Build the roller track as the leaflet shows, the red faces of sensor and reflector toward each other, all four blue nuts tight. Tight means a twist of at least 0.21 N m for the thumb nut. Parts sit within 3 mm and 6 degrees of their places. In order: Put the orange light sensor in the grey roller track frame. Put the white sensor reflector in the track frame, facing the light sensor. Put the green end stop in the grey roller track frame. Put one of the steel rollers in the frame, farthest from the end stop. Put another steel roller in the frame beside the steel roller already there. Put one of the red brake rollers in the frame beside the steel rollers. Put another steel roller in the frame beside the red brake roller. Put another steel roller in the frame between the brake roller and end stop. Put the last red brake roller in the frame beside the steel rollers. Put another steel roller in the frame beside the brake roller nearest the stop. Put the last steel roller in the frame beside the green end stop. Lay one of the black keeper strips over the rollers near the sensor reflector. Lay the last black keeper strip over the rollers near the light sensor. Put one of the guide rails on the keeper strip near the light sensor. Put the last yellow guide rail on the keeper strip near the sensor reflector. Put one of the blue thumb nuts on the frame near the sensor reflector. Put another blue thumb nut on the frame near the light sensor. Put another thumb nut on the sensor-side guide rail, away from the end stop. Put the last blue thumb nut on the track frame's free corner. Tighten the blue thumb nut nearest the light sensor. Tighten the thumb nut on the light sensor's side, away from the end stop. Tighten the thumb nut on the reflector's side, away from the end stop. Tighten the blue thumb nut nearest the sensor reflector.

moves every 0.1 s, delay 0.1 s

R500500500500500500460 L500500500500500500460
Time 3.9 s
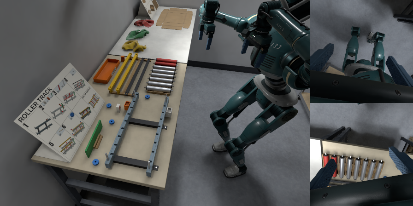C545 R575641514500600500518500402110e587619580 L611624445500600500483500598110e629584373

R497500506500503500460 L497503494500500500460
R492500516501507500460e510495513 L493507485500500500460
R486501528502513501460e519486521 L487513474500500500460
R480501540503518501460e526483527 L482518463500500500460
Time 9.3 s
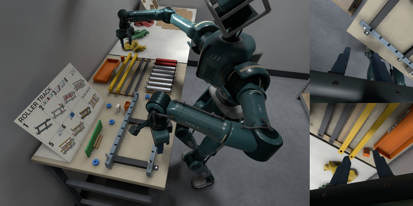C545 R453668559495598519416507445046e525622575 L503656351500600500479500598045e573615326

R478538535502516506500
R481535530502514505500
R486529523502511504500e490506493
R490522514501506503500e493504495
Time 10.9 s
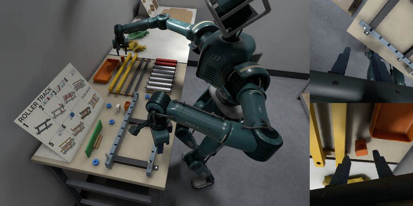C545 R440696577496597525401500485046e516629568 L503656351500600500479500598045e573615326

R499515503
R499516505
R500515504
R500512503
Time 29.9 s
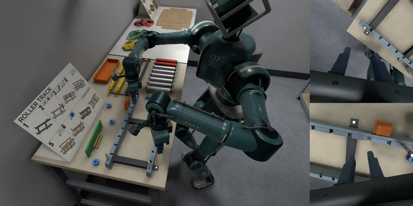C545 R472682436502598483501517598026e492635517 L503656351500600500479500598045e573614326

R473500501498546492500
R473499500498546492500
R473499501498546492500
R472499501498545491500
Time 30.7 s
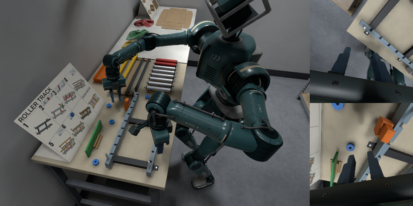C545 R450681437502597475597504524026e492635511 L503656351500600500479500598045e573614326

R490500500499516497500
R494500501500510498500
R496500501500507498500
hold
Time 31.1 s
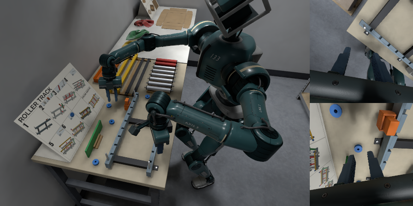C545 R446681437502597474600500506026e492635509 L503656351500600500479500598045e573614326

R499500499500501500500
hold
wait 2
B500501500
B501504498
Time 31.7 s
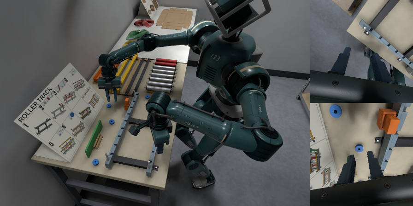C545 R446681437502597474600500505026e492635509 L503656351500600500479500598045e573614326

B503509496
R500500500 B505514493
B506518491
B508522490
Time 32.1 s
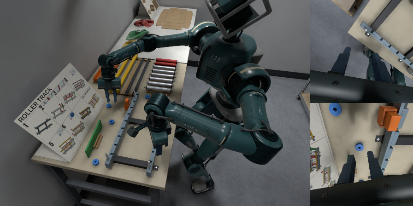C545 R445681435501597474600500504026e492635506 L501656348500600500480500598045e571614323

B510525488
B511529486
B512531485
B513534484
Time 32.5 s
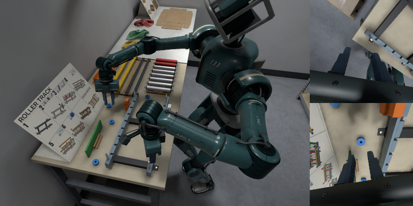C545 R443681428500597474600500500026e492635496 L495656339500600500484500599045e563614309

B514536483
B514537483
B514537482
B514537482
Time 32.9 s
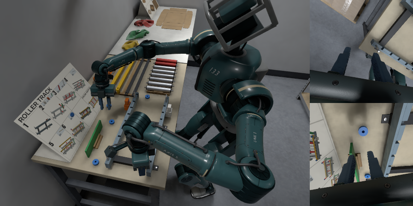C545 R439681419499597474600500495026e492635485 L486656328500600500489500599045e552614294

B514537482
B513536483
B513534484
B512532485
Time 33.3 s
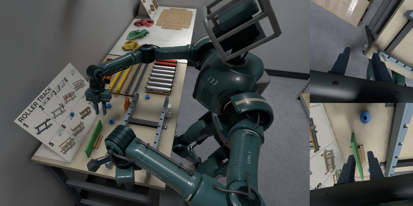C545 R435681412498597475600500490026e491635476 L478656318500600500494500600045e544614283

B511529486
B510527487
B509523489
B507519491
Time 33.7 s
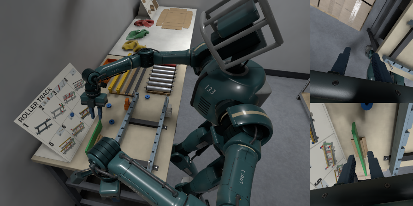C545 R430681404497597475599500485026e490635465 L469656309500600500499500600045e532614270

B505515493
B504510495
B502505497
hold
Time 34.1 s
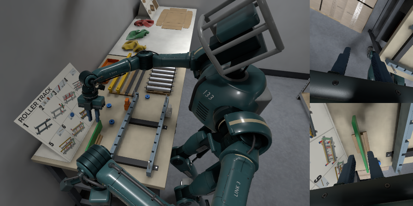C545 R429681401496597475599500483026e489635462 L465656305500600500501500600045e529614266

hold
hold
hold
R499509499
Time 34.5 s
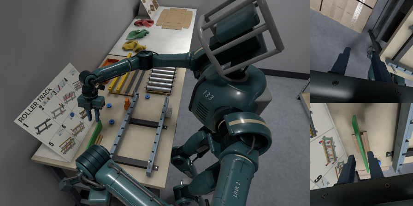C545 R429681401496597475599500483026e489635462 L465656305500600500501500600045e529614266

R498516498
R498517498
R499512499
R500508501
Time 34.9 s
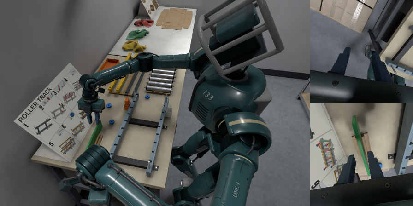C545 R428686401496597475599500483026e489637461 L465656305500600500501500600045e529615266

R500505501
hold
hold
hold
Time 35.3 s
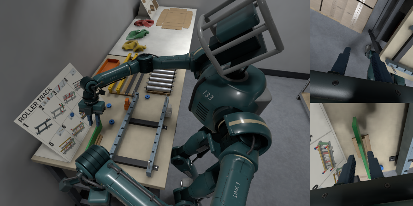C545 R428689401496597475599500483026e489638461 L465656305500600500501500600045e529614266

R500508496499499500500
R500517493498499499500
R500521493
R499519494
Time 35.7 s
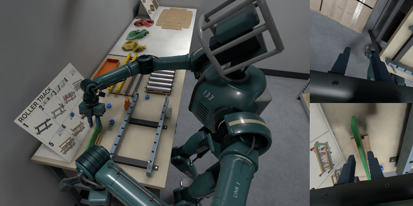C545 R428692399497596473599499484026e490640459 L465656305500600500501500600045e529615266

R499516496
R499512497
R500509498
R500506499500500501474
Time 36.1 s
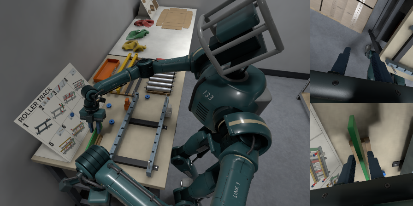C545 R428700397497596473599498484026e490644456 L465656305500600500501500600045e529614266

hold
hold
hold
hold
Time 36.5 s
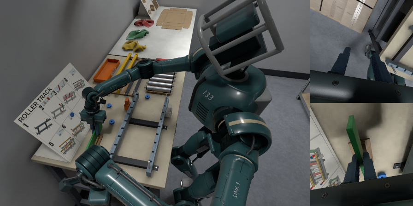C545 R428701397496596473599499484007e490644456 L465656305500600500501500600045e529614266

hold
R500498500
R500489500
R502478502500499500500
R512471512501492500500
